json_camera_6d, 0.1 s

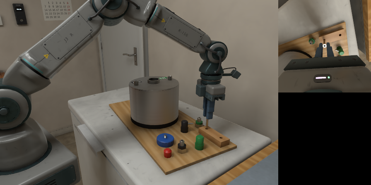R 248 79 720, 4 95 32, 18 31 -93, 13. Camera 416, -4 -94 -33
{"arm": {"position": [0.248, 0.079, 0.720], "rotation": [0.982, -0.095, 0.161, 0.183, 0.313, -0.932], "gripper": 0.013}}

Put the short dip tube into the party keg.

{"arm": {"position": [0.243, 0.038, 0.710], "rotation": [0.982, -0.094, 0.161, 0.183, 0.313, -0.932], "gripper": 0.000}}
